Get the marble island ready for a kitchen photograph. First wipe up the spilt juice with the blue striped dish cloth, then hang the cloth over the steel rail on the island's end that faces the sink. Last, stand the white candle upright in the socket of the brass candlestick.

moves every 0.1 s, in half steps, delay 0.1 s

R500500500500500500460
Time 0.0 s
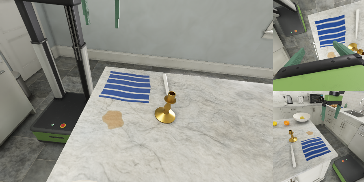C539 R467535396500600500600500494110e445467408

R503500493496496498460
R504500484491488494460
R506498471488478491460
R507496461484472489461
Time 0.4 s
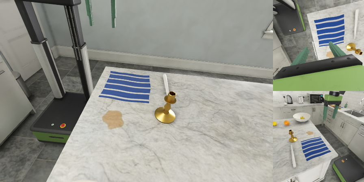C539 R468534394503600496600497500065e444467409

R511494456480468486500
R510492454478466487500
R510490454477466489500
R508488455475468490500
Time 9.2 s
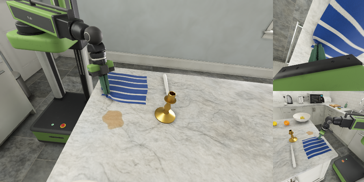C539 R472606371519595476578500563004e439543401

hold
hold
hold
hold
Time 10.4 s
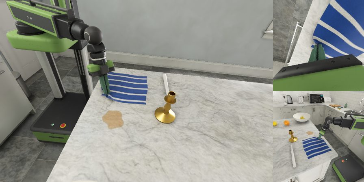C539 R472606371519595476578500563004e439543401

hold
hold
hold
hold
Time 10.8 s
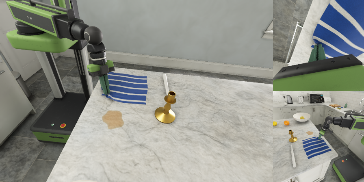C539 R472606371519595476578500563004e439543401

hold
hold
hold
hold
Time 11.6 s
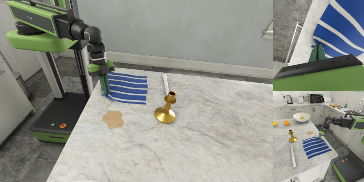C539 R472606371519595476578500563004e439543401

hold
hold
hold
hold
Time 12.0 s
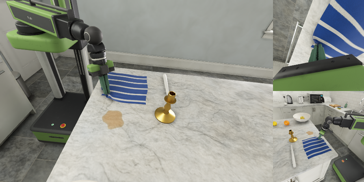C539 R472606371519595476578500563004e439543401

R504498500495500496500
R504494500491500494500
R504494500493500493500
R502494499495500496495
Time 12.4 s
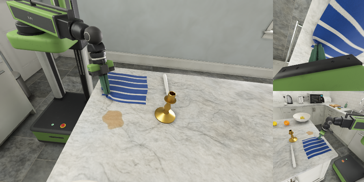C539 R472606371521594473578500563003e437543403

R499496498498500497500
hold
hold
hold
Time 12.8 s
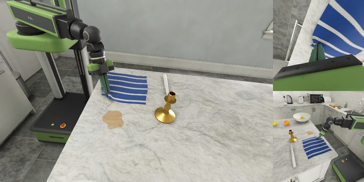C539 R472605371522594473578500563003e436543403

hold
hold
R501502478500490500500
R502502454501482502500
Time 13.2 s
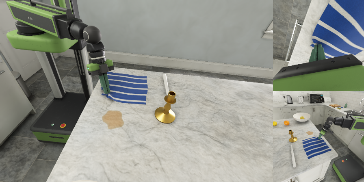C539 R472605371522594473578500563003e436543403

R505502427501472502500
R508500413500468500500
R509498408500468500500
R510498405500470500500
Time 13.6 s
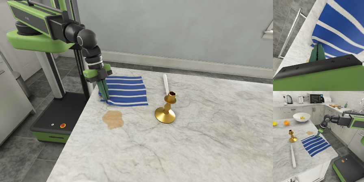C539 R473606359526594477566500575003e436543392

R514500405500476500500
R517500405499480498500
R522500405497486499500
R524500405
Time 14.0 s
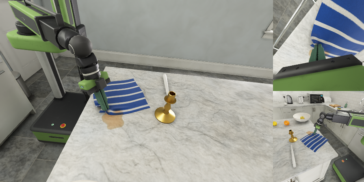C539 R476606341529594482554500584003e439543370

R526498404498500501500
R526498404500508500500
R519498404500516500500
R504500404499522498500
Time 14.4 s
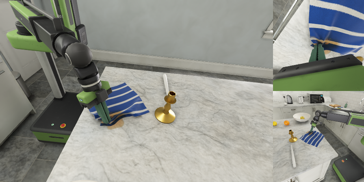C539 R480606324528594481556500583003e445543355

R478500410499530498500
R452500421499536498500
R430498442498542501500
R418498461498544501500
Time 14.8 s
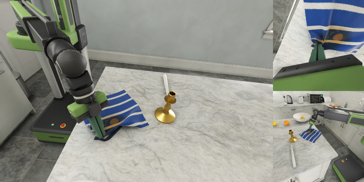C539 R474606310524594476572499570003e442543346

R415500484498546501500
R418500501500546500500
R424500518500546500500
R431500528501546502500
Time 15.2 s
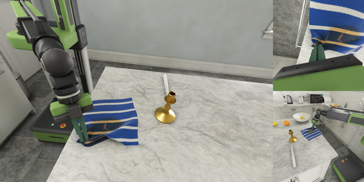C539 R460606309517594469588499548003e433543349

R434500538501546502500
R439500542501544502500
R450500540500538500500
R461500533500530500500
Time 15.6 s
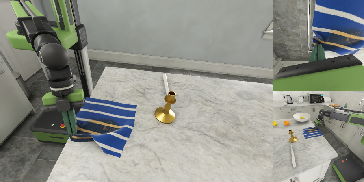C539 R449606316509594466597500524003e428543358

hold
R491500508501508502500
hold
hold
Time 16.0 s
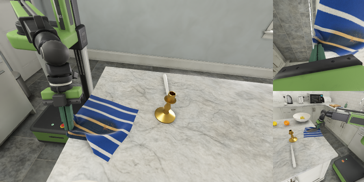C539 R447606318505594466599500516003e427543361

hold
R500496500
R500484500e498484501
R500466500e498468501
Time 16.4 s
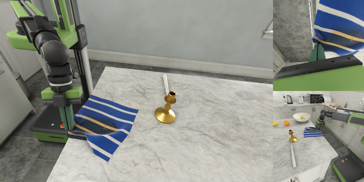C539 R447605318505594466599500516003e427543361

R498448501e498454504
R498434501e498446508
R500428500e497444511
R500432500e500444507
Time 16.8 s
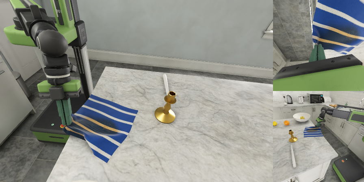C539 R447597318505594465599500516003e427536361

R500432500e499444503
R499434498e498444501
R499442498e501444495
R500458500e502456492
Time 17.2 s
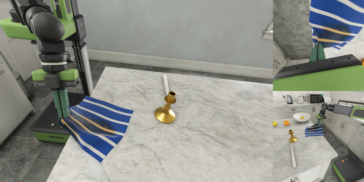C539 R447586318506593465599500516003e427523361

hold
hold
hold
hold
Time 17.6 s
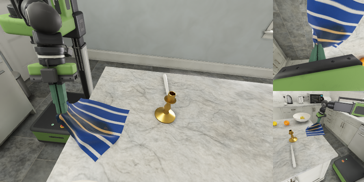C539 R447583318505594466599500516003e427520361

hold
hold
R486500499501502490500
R468498501504504479500
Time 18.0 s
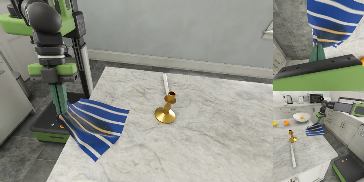C539 R447583318506594466599500516003e427520361

R450496502507506470500
R441492503509508464500
R438486505509508462500
R437482504508508460500
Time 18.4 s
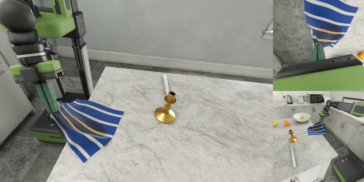C539 R439582319521593469598482512003e413520360

R435476505508510460500
R434470503510510459500
R435466505510508459500
R434460503510508459500
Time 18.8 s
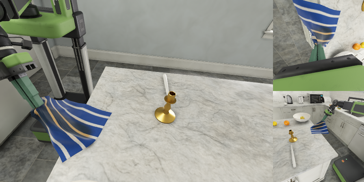C539 R427578320542587473591458505003e392520361

R436456502508508460500
R436454502508508460500
R445458503507508465500
R462464502505506474500
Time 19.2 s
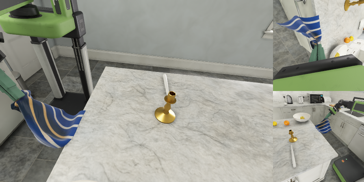C539 R416571320560576475578438498003e371520361

R500478500504504484500
R538490498
R574496495
R593500495
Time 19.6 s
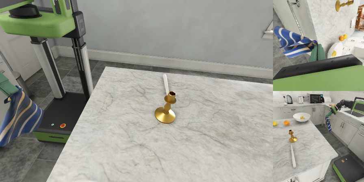C539 R419567320566571475572431495003e368520361

R601498492
R604498493
R604498493
R605498495
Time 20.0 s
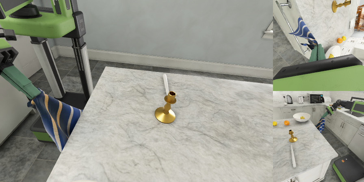C539 R436567319566571475572431495003e383520359

R604498493
R602498494
R586498495
R566498497
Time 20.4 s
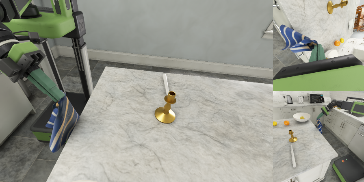C539 R454567318566571475572431495003e398520357

R538498498
hold
hold
hold
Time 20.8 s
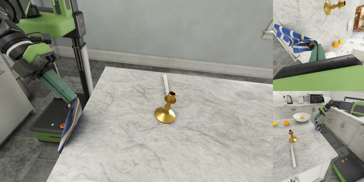C539 R459567318566570475572431495003e402520356

hold
hold
R500500500
hold
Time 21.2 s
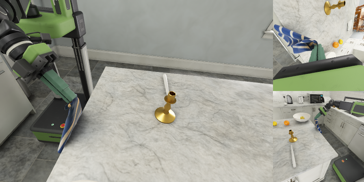C539 R459567318566570475572431495003e402520356

hold
hold
hold
R500502500
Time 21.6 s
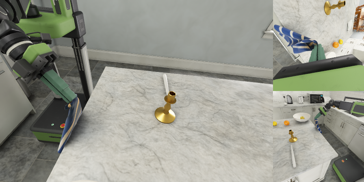C539 R459567318566570475572431495003e402520356

R500510500e500510500
R500524500e500524500
R500540500e500540500
R500554500e503550498
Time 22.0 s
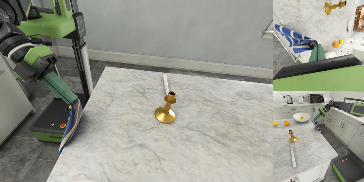C539 R459571318566570475572431495003e402523356

R502566499e507556496
R500568500e507556496
R500566500e505556497
R500564500e503556498
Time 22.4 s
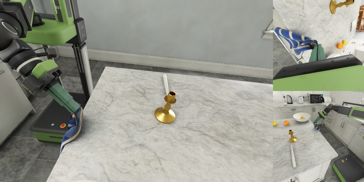C539 R459580318565571475573432495003e402531356

R500564500e503556498
R500564500e502556499
R499562498e499556498
R499562498e501556497
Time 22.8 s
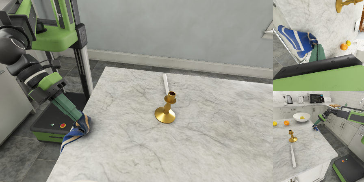C539 R459591318565572475573432495003e403543356

R500562500e500556500
R500556500e498556501
R500544500e495552503
R500526500e494534501
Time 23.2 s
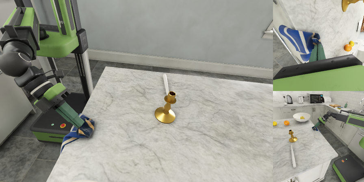C539 R459601318566571475572431495003e402553356

hold
R500502500
hold
hold
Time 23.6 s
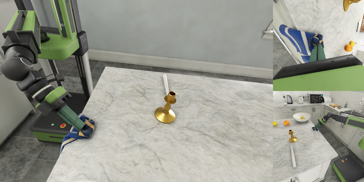C539 R459602318566570475572431495003e402555356

R486500499
R471500502
R453500503
R445502503
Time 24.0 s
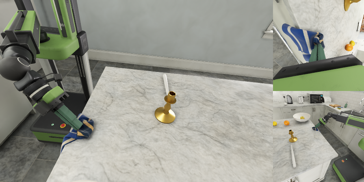C539 R455602318566570475572431495003e398555357

R444510504501498506500
R448520503503498512500
R462530502505496520500
R475540501508496525500
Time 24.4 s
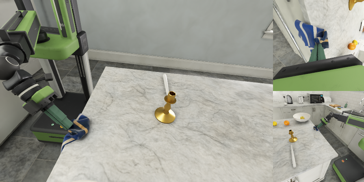C539 R447604318564573476575433495003e393555357

R488544500511496529500
R496544500509496530500
R499540498509496530500
R500536500509496530500
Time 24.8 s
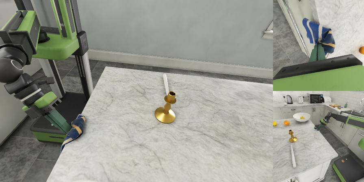C539 R444611319552584482584447494003e397555354

R499530498508496525500
R500522500505496520500
R500514500503498512500
hold
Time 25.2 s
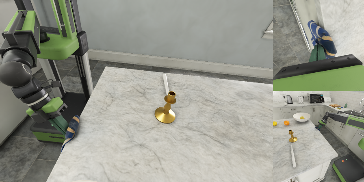C539 R444616318539591486592460494003e406555349

R500502500501500502500
hold
hold
hold
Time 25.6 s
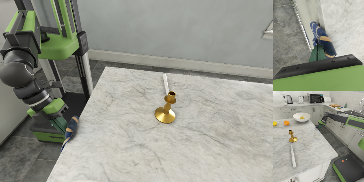C539 R444616319538591487592461494003e406555349

hold
hold
R479496501496502498500
R460492503492504495500
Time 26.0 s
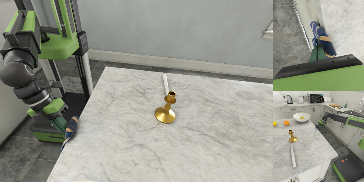C539 R444616318538591486592460494003e406555350

R439488504489504493500
R430486505489506493500
R437488504489506493500
R448490503491504496500
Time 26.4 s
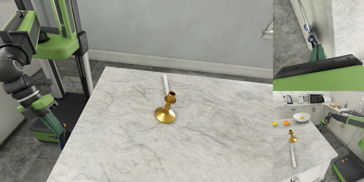C539 R433614319542588479590456494003e394555356

R469494503493502497500
hold
hold
hold
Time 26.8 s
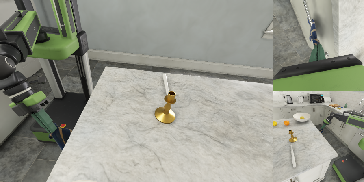C539 R429613320543587476589455494003e390555358

hold
hold
R500506500
R500514500e500514500
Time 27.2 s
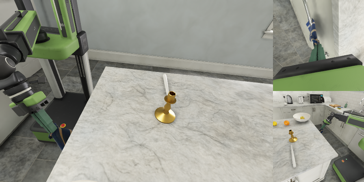C539 R429614320543587476589455494003e390555358

R500526500e500526500
R500538500e500538500
R500550500e503548498
R500560500e505554497
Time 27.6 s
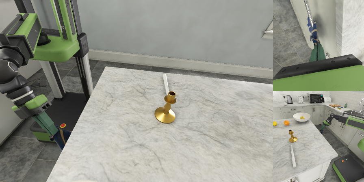C539 R429619320543587476589455495003e390561358

R500570500e510556494
R500570500e509556495
R500566500e505556497
R499566498e503556498
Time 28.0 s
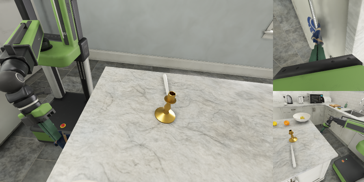C539 R429629320542588477590456494003e390568358

R499564498e502556499
R500564500e502556499
R500564500e502556499
R500564500e502556499
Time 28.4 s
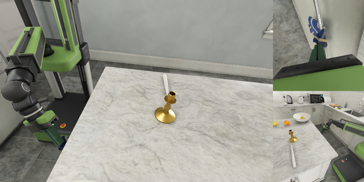C539 R429640320542588477590456494003e390581358

R500566500e503556498
R500566500e503556498
R500564500e502556499
R500566500e502556499
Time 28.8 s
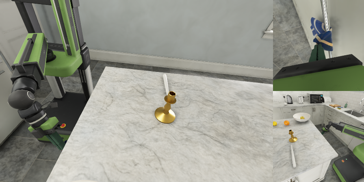C539 R429649320542588477590456494003e391588358

R500566500e502556499
R500564500e502556499
R500564500e500556500
R499564498e500556500
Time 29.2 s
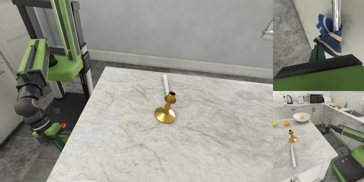C539 R429659320542588477590456494003e391598358

R499564498e500556500
R500558500e498556501
R500548500e493554504
R500536500e495540503
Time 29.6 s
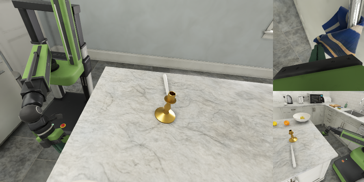C539 R429668319542588477589455494003e390608358

R500520500e498522501
R500508500
hold
hold
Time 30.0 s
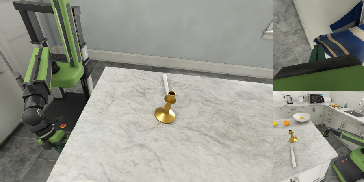C539 R429672319543587476589455494003e390614358

hold
hold
hold
hold
